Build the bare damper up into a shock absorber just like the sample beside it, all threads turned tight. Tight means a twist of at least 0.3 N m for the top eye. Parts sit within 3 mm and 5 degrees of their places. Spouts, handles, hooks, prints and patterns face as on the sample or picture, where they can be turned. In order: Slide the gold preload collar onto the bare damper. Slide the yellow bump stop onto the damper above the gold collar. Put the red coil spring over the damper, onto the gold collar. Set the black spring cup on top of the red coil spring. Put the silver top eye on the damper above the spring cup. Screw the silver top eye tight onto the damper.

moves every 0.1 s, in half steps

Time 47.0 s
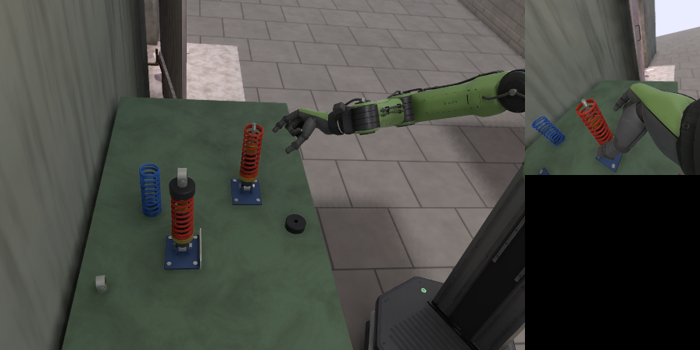C540 R530668488430566472463501593051t515502624i515592625m506544574r490540566e621660530

R542584455505466489500
R542582455505466489500
R540580457505466491500
R540580457505464491500
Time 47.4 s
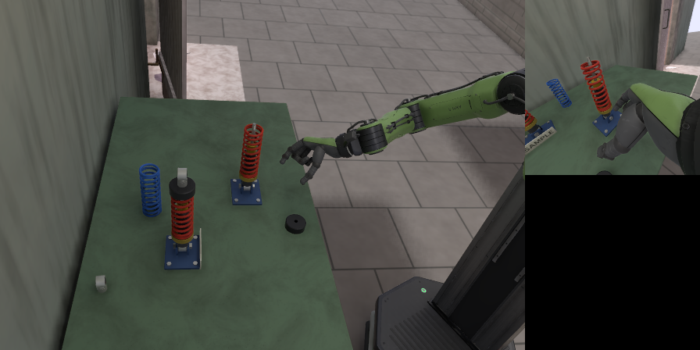C540 R540686478445573459441500580051t515501624i515592625m506544574r490540566e631665531

R540578457507464491500
R537570460507468493500
R530562465505474495500
R523544475504482497500
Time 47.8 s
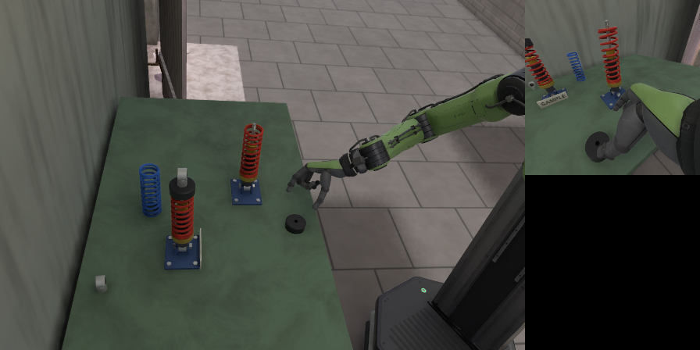C540 R547699471458577452425500566051t515501624i515592625m506544574r490540566e640672529

R516528484502490496500
R507514493500496498500
R502504498500498500500
hold
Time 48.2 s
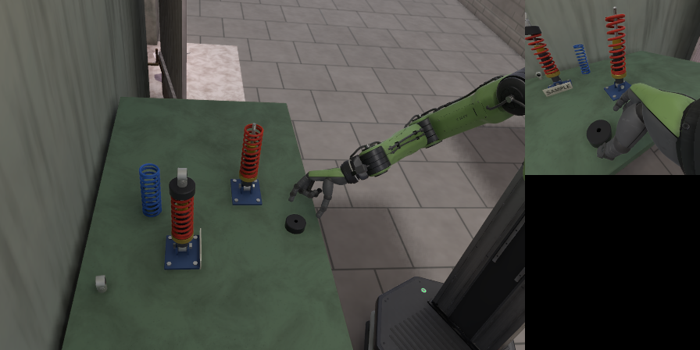C540 R550705468463578450420501561051t515501624i515592625m506544574r490540566e642674527

hold
hold
R500500498
R497504496t500502500i500499500
R491514493502498500500t501507501i501494501m500500499r500500499
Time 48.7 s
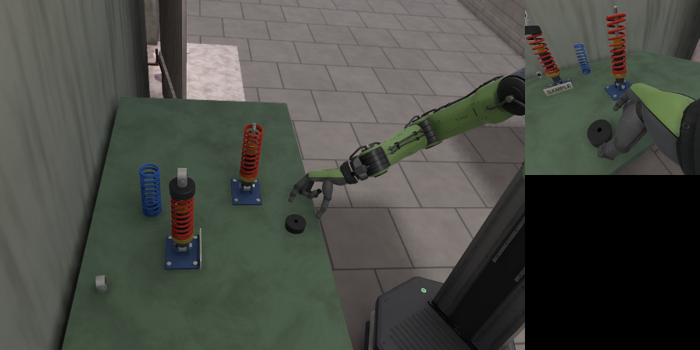C540 R549705467463578450420501560050t514502624i515591625m506544574r490540566e642674527

R484526486502494500500t500502500i500499500m500499500r500500499
R477542477502492500500t500506500i500494500m500500499
R479542475500492500500t500501499i500500499m500500501r500500501
R486530480500494500500t500503500i500497500r500500501
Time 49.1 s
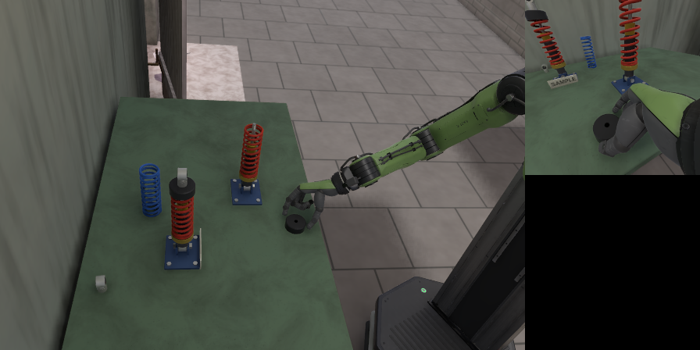C540 R545713462466579449417501555042t515508624i515587625m506543574r490540566e642679519

R491518489500496500500t500504500i500496500
Rt500505500i500495500
Ri500496500
Rt500504500i500495500
R500500500i500495500
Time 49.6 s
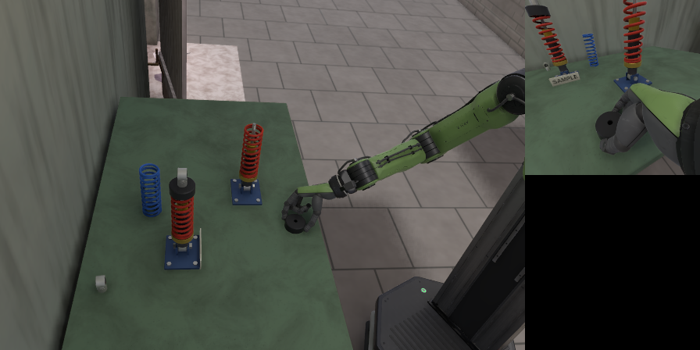C540 R545715462467579448416500554035t515512624i515581626m506544575r490540566e642680517

Rt500502500i500497500
Rt501508499i501493499m500500498r500500498
Rt501513499i501487499m500500497r500500497
Rt501514498i501486498m500500497r500500497
Rt501516498i501485498m500500497r500500497
Rm500500497r500500497
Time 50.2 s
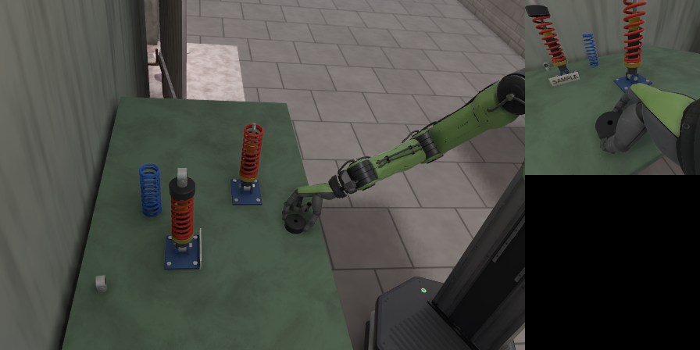C540 R545715462467579448416501554033t515513624i515579625m506544571r490540563e642680517

Rm500500497r500500497
R498500500i502485498m500500497r500500497
hold
Rm500500497r500501497
hold
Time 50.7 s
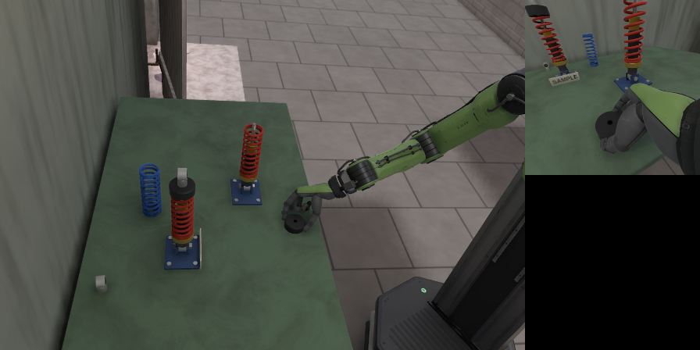C540 R544715462467579448416500554033t515513624i515579625m506544567r490540559e642680516

Ri501485498m500500497
R500490500500502500500m500501498r500501499
R500474500500504500500
R493450505500510500500
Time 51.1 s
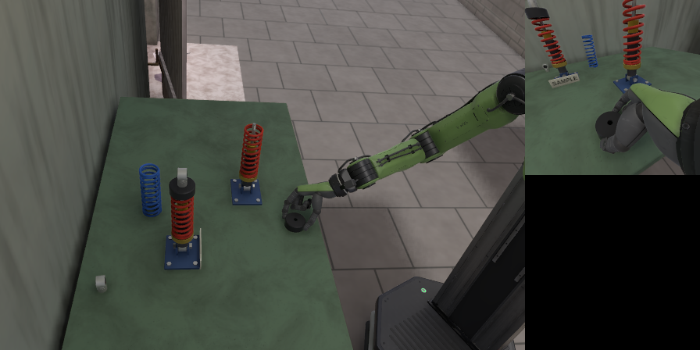C540 R544714462466579448417501555034t515513624i515579625m506544564r490542556e641680517

R487430510500516500500
R478412517500522500500
R471404521500528500500
R469402524500530500500
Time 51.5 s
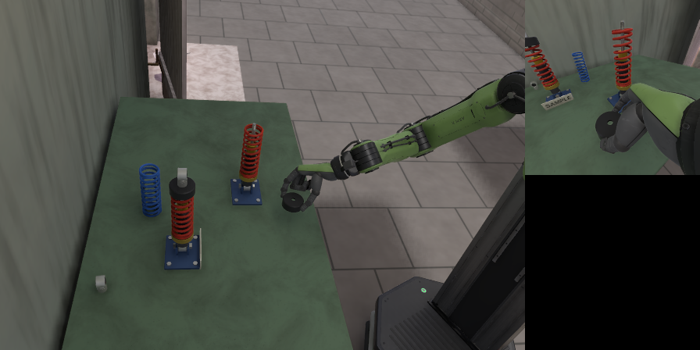C540 R539695465458579455427501568034t515513624i515579625m506545564r490542556e633676518

R467400524502530500500
R467400524502528500500
R467400526500526500500
R467400526500524500500
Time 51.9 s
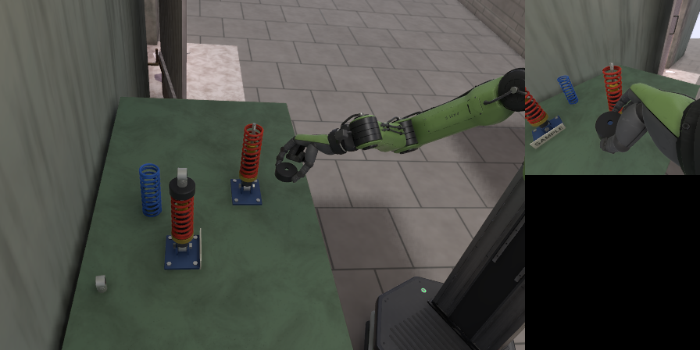C540 R532673471450579465443500582034t515513624i515579625m506545564r490542556e619670513

R467400526500522500500
R469410524500516500500
R475424521500512500500
R484448516500508500500
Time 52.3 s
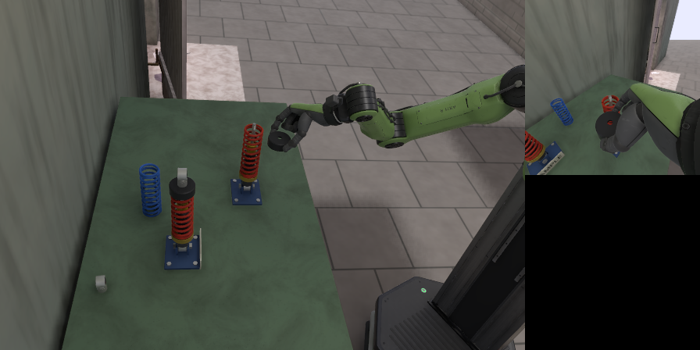C540 R525654476446579472454501589034t515513624i515579625m506545564r490542556e606662507

R489468511
R495484505
hold
hold
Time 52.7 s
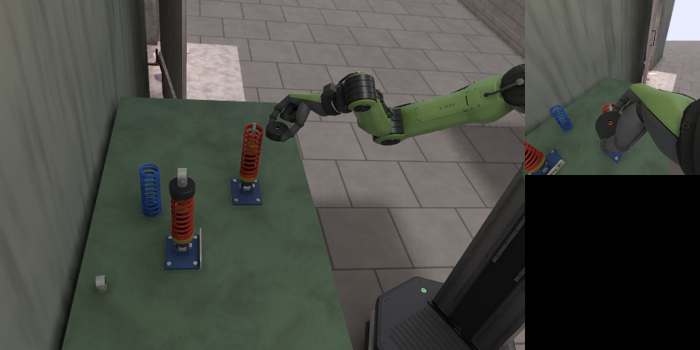C540 R524650477445579473456500590034t515513624i515579625m506545564r490542556e603660507

hold
R493500507500502500500
R484500514500504500500
R475500525500508500500
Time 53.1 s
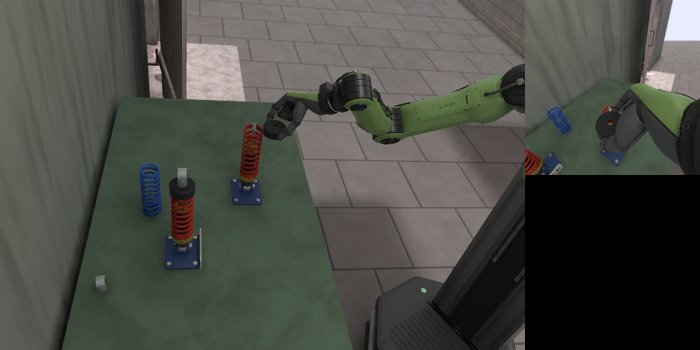C540 R522650479445579474458500591034t515513624i515579625m506545564r490542556e603659507

R466498534500510502500
R459498539500510502500
R459500539500510500500
R466510534
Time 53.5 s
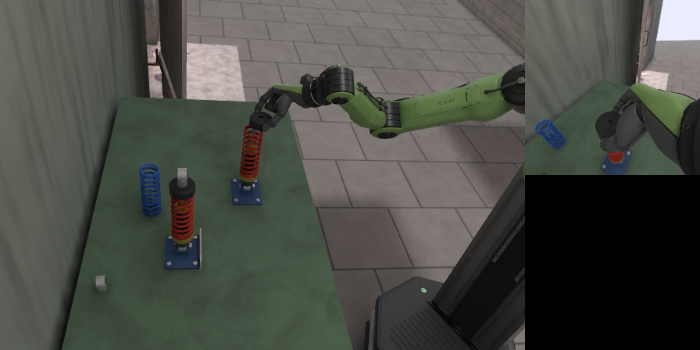C540 R512650488443579478465501594034t515513624i515579625m506545564r490542556e601655508

R477518525500504500500
R488526515
R497528506500500502500
R502526500
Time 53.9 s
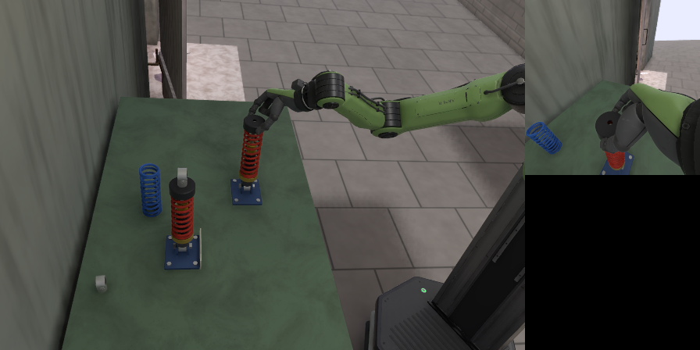C540 R510656491442579479466500594034t515513624i515579625m506545564r490542556e602656510

R502520498
R500518498
R500522500500498498500
R500524502
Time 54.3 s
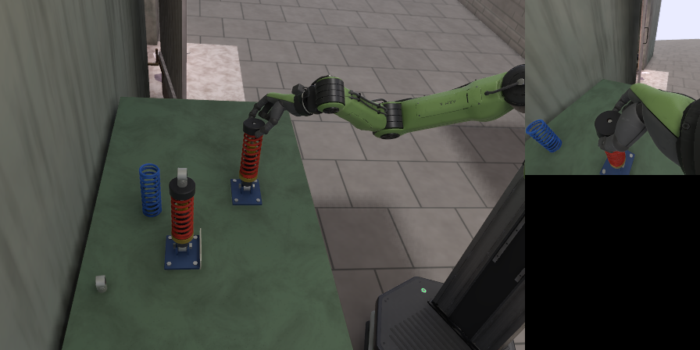C540 R510659490442578478465500594034t519513624i515580625m506545564r490542556e603657510

R500522502
Rt495515498m500501499r500501499
hold
hold
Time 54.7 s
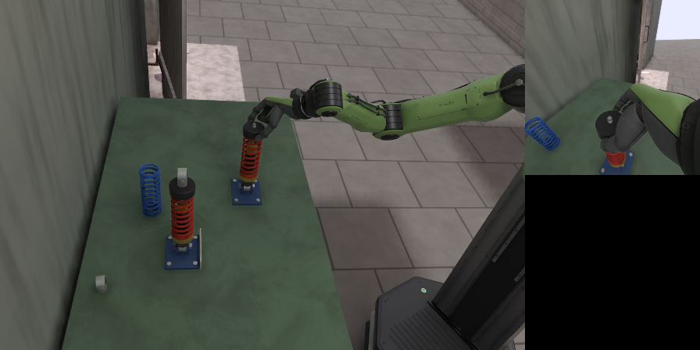C540 R510661491442579478465500594034t514513624i515580625m506546563r490543555e604658511

hold
Rt502515498
Rt501511499i500489499
R500500500t500503500i500497500
Rt499499500i500501500
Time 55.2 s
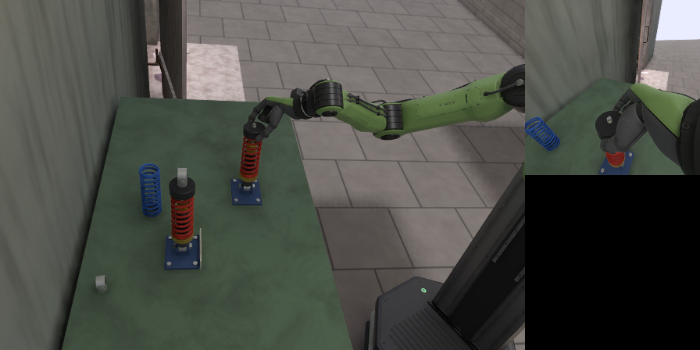C540 R510661491442579478465500594035t514513624i515580625m506546563r490543555e604658511

Rt500498500i501502500
Rt500498500i500504500
R502496500500500500500t500497500i500505500m500500501r500500501
R506492501500502500500t501494500i500507500m500499505r500498505
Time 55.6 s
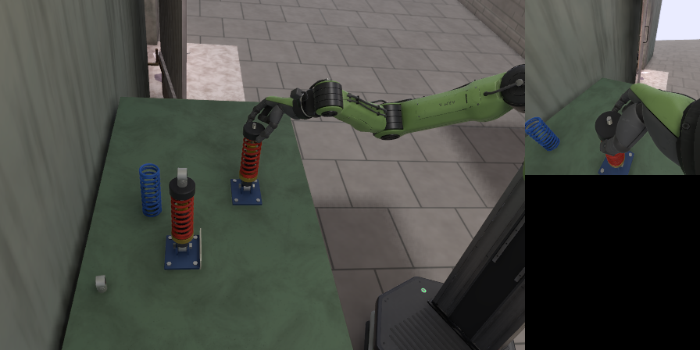C540 R510661491443579478465500594039t514510624i516583625m506546563r490543555e604658511

R510486503500504500500i500505500m500498507r500499505
R516478504500506500500m500498508r500499505
R525464507500508500500m500500506r500499505
R533454510500512500500t501506500i500495500m500500505r500498506
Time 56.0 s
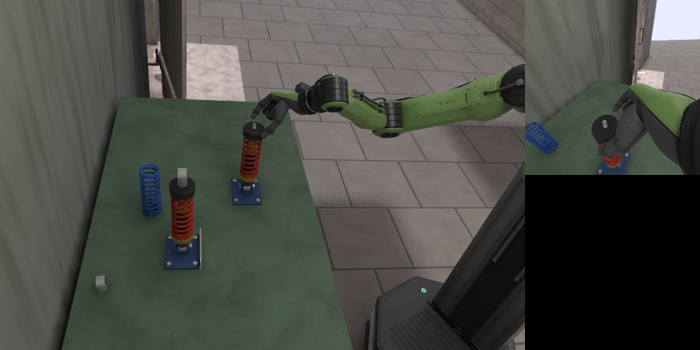C540 R514656492442579481469500595047t515504624i515589626m506543572r490541562e603656512

R533450512500512500500t500506500r500499504
R527454509500510502500t500505500m500500501
R515466506500506502500t500504500i500495500
R507480505t500499500i499500500
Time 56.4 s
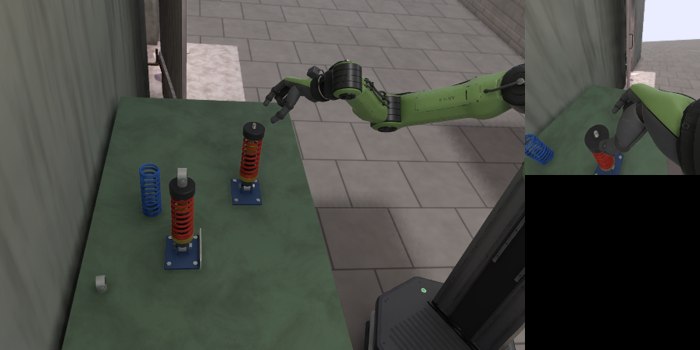C540 R519647494439578485476500597039t515510624i516584626m506544574r490540566e602653514

R504492502t500504500i500496500m500500499r500500499
R502498500t500503500i500498500m500499500r500500499
R500500500500500500500t500504500i500495500m500500499
Rt501509499i501489499m500500497r500500498
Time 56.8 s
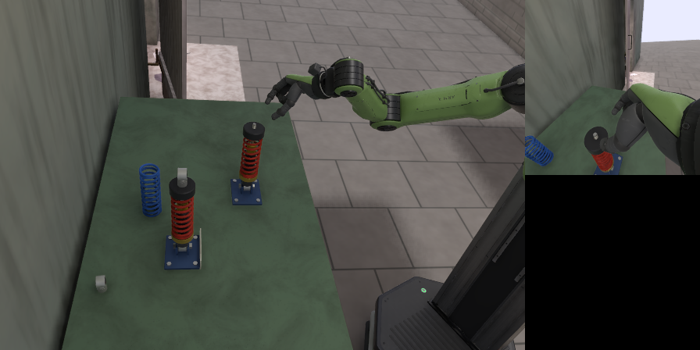C540 R520645494439578485477500597033t515513624i515580626m506543574r490540565e601653514

Rt501500500i500501500m500500501r500500501 B501500501
Rt500498500 B506500508
Rm500500502 B515500520
R497502496 B525501535
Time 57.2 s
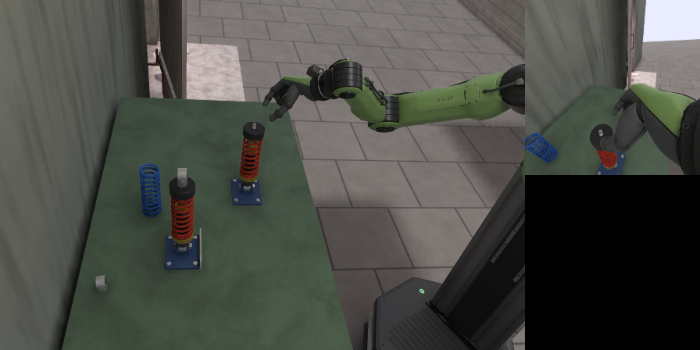C540 R517645489439578484474500597032t515514624i515580626m506543574r490540566e597653510

R495504491 B535502548
B543502558
B548503564
R501498498500500500500 B552503571
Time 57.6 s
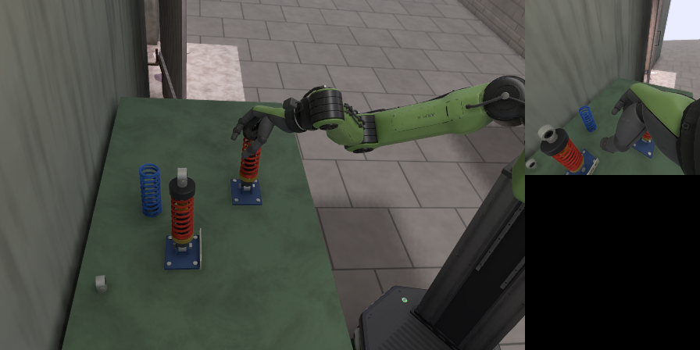C540 R501646453443578475461500592033t515514624i515580626m506543574r490540566e575653481

B554504573
B555504574
B554504572
B550503566
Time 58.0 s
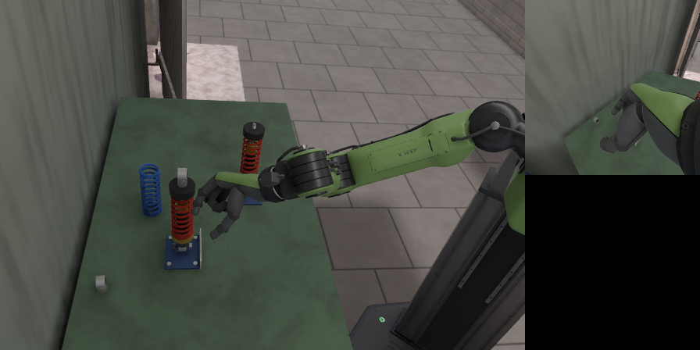C540 R487646393450578463441501581033t515514624i515580626m506543574r490540566e553653437

B545503559
B538502550
R503498502 B530502539
R502498504 B520501527
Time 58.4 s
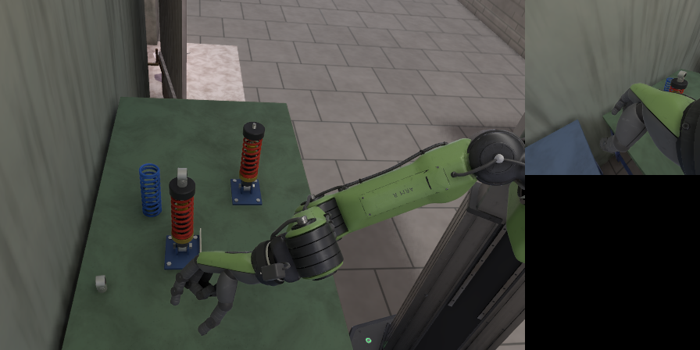C540 R486646342458578454427500568033t515514624i515580626m506543574r490540566e544653403

B510501513
R502496507 B507501497
B516500479
R499500502500500500500 B531500460
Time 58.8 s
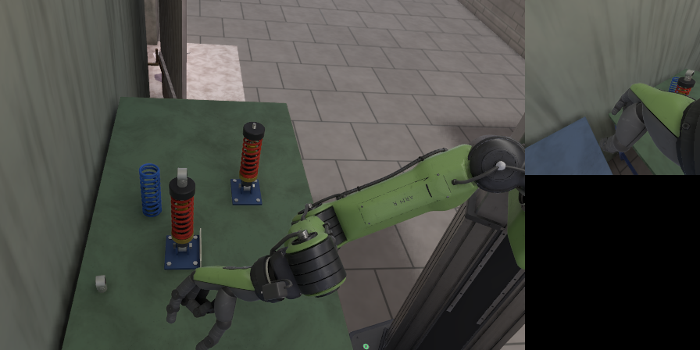C540 R485645337458578454426500568033t515514624i515580626m506543574r490540566e541653399

B542499447
B545498442
R497502500 B542498445
B531499458
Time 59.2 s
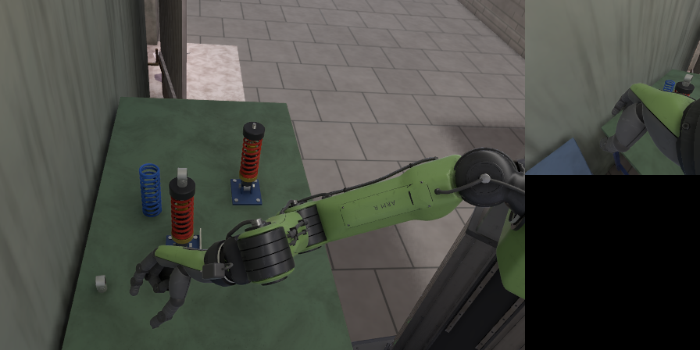C540 R468646348451578461438500578033t515514624i515580626m506543574r490540566e533653401

B516500477
R506496501
R506496501
hold
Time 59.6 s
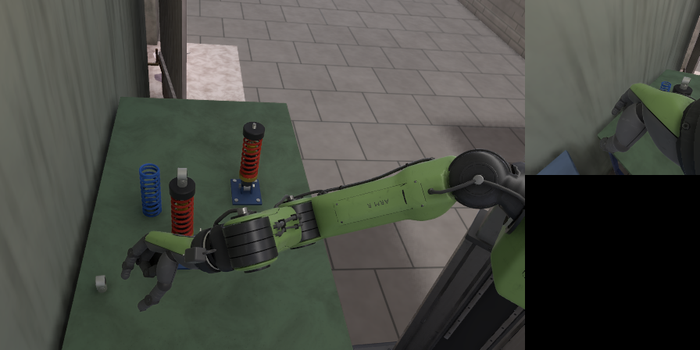C540 R462646355449578464442500582033t515514624i515580626m506543574r490540566e531653403

hold
hold
hold
hold
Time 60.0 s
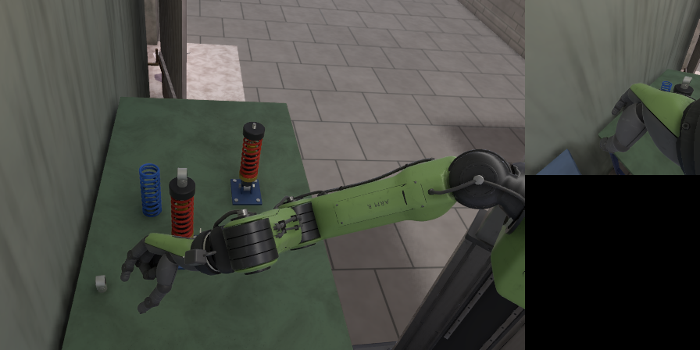C540 R463646354449578464442500581033t515514624i515580626m506543574r490540566e531653402

hold
hold
E496499
E479493
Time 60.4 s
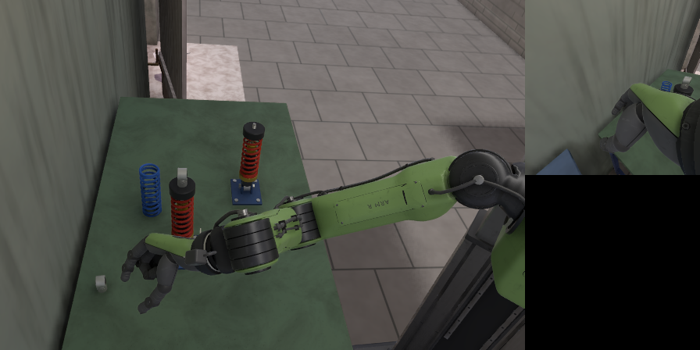C540 R463646354449578464442500581033t515514624i515580626m506543574r490540566e531653402

E449483
E415472
E387462
E369457
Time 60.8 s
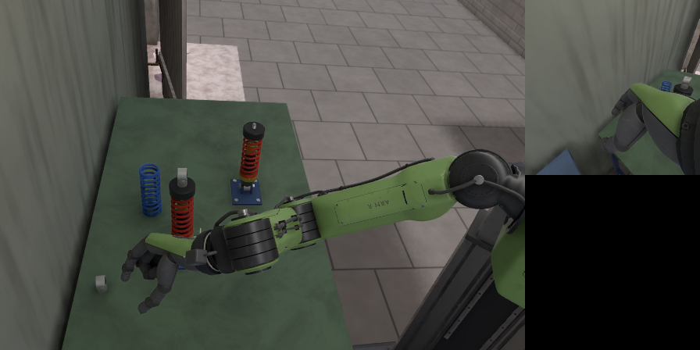C540 R463646354449578464442500581033t515514624i515580626m506543574r490540566e531653402

E364455
E374458
E397466
E431477
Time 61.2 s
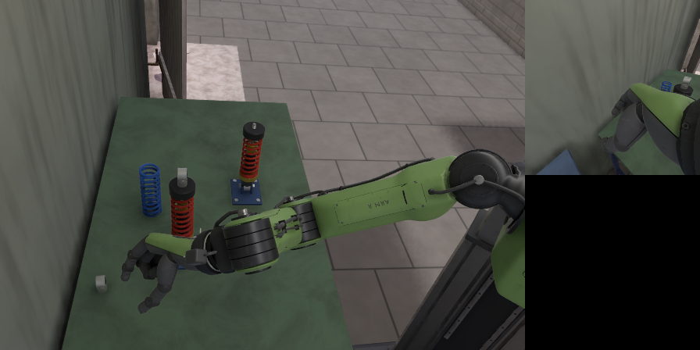C540 R463646354449578464442500581033t515514624i515580626m506543574r490540566e531653402

hold
hold
hold
hold
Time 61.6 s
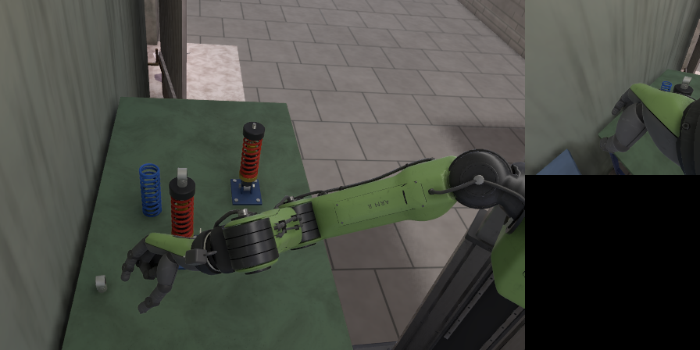C540 R463646354449578464442500581033t515514624i515580626m506543574r490540566e531653402

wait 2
R500500500
R496506506500502500500
R494516514500506500500
R487532527500512500500
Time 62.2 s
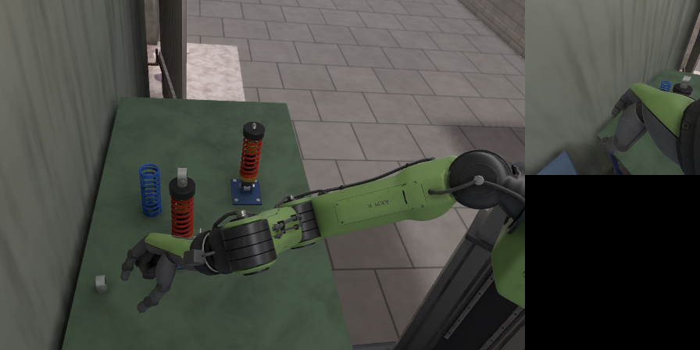C540 R462647355449578465444500583033t515514624i515580626m506543574r490540566e532653403

R478546541500518500500
R473560552500522500500
R470568560500524500500
R468572564501524502500
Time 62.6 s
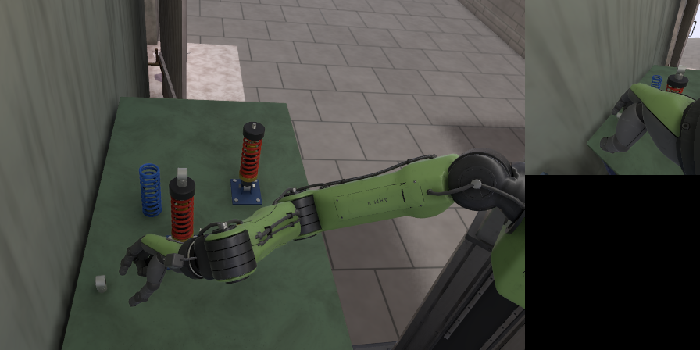C540 R456660366444578473457500590033t515514624i515580626m506543574r490540566e533654411

R468572564501522502500
R468572564500520500500
R468572564500518500500
R468572564500514500500
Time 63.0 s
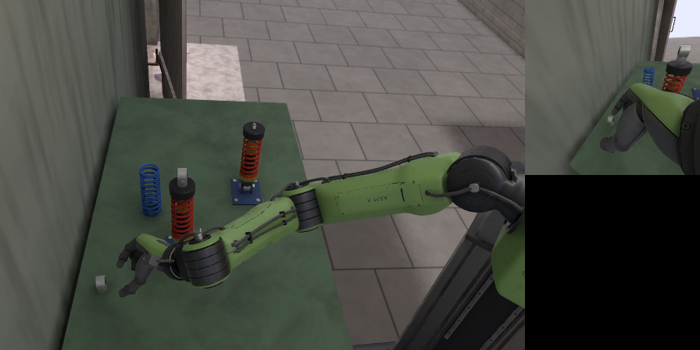C540 R449674379441578481470500595033t515514624i515580626m506543574r490540566e536655416

R468570564501512502500
R469570566501508502500
R469570563500506500500
R473562557
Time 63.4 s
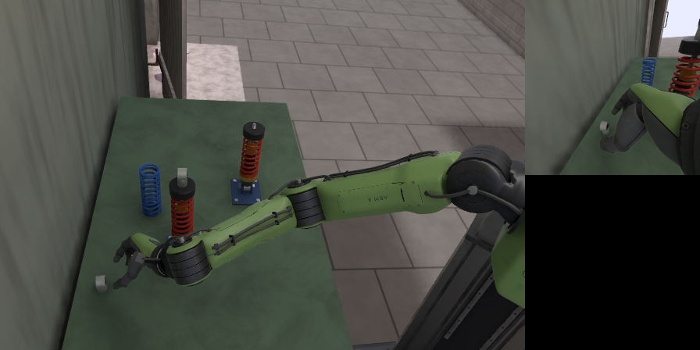C540 R441692395439578486478500597033t515514624i515580626m506543574r490540566e537655419

R477552548500500500500
R484536535
R490522521500498500500
R497508508
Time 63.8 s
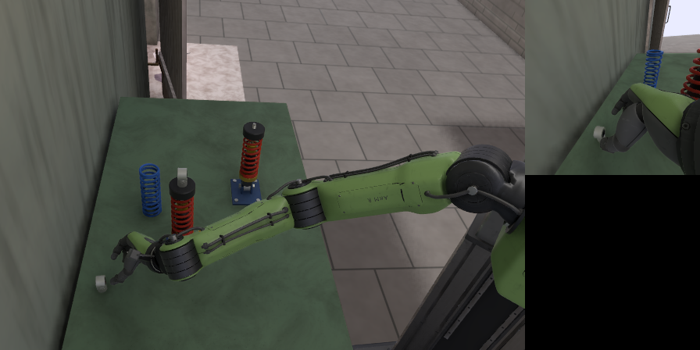C540 R437700402439578485477500597033t515514624i515580626m506543574r490540566e538656419

hold
R500498500
hold
R500500500t500503500i500496500
R496506500500496500500t500505500r500500499
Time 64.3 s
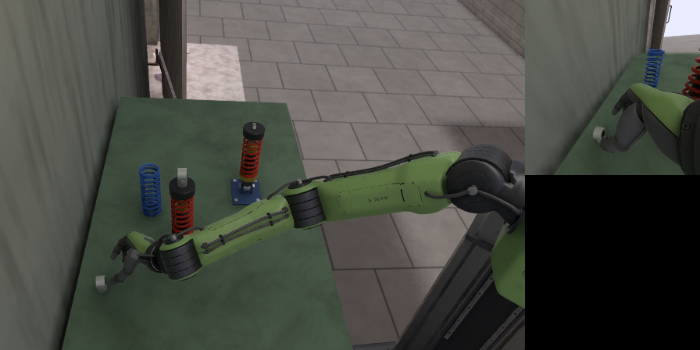C540 R437701403439578485477500597033t515514624i515580626m506543574r490540566e538656420

R489512501500492500500t500503500r500500499
R480522501500484500500t500505500i500495500m500500499
R473532500500478500500t499500500i500499500m500501500r500500501
R473534496500478500500t500499500i500501500r500500501
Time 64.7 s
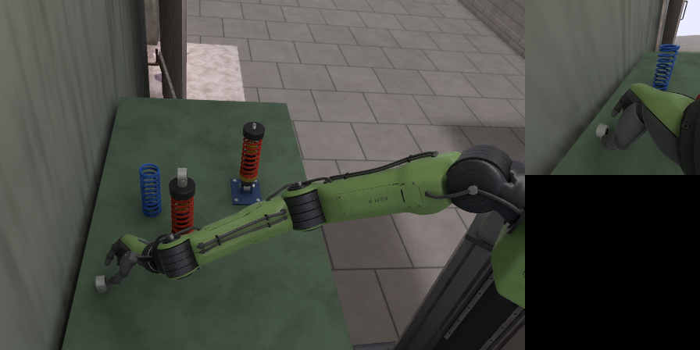C540 R433706403441578479466500594025t515519624i515574626m506543574r490540566e537656418

R478528493498480501500t500503500i500495500m500500501
R486520494501484502500
R491512496500490500500t500504500
R495504498t500504500i500494500
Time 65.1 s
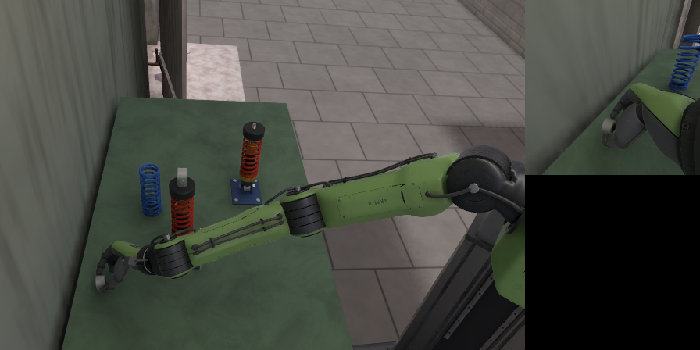C540 R430710401444578472456500590021t515521624i515570626m506543575r490540566e537657415

Rt500504500i500494500
R500498500t500504500i500494500
Rt500504500i500494500
R500500500t500501500i500496499
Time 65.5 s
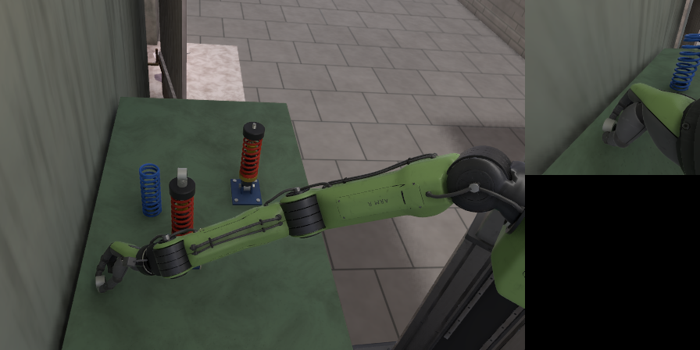C540 R429711401444578472455500589014t515525624i515565626m506543575r490540566e536657414

Rt501507498i501492497m500500498r500500498
Rt501513497i502487496m500500497r500500497
Rt501515496i502486496m500500497r500500497
Ri502486496m500500497r500500497
